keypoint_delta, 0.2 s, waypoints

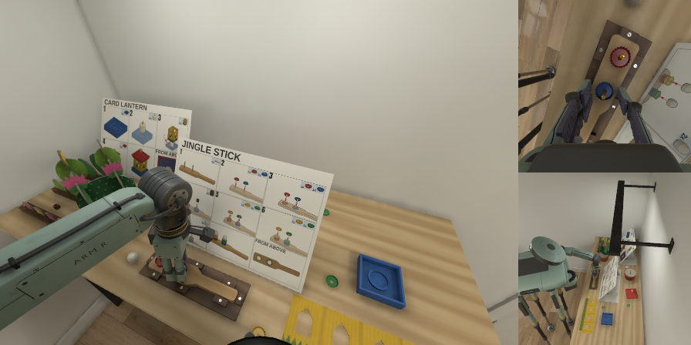R -198 497 257, -13 99 -4, -2 4 100, 42. Base. Camera 544, 0 62 78, 100 0 0

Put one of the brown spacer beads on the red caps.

R500495500 B500500500
